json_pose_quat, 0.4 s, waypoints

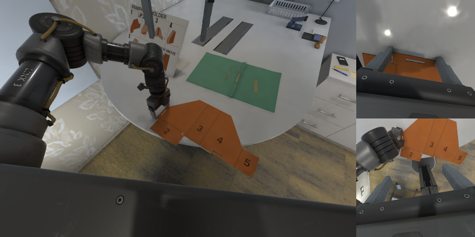R 454 46 1464, 0 0 -100, 0 -100 0, 110. L 516 138 1062, 0 0 -100, 87 -49 0, 94. Base. Head 6 57. Camera 118 8 1619, 54 6 -84, 11 -99 0
{"right": {"position": [0.454, 0.046, 1.464], "rotation": [0.000, 1.000, 0.000, 0.000], "gripper": 0.110}, "left": {"position": [0.516, 0.138, 1.062], "rotation": [0.000, -0.863, -0.505, 0.001], "gripper": 0.094}, "base": [0.000, 0.000, 0.000], "head": [0.108, 0.998]}

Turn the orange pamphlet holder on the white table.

{"right": {"position": [0.455, 0.046, 1.463]}, "left": {"position": [0.517, 0.139, 1.067], "rotation": [0.001, -0.863, -0.505, 0.003], "gripper": 0.090}, "head": [0.111, 0.997]}
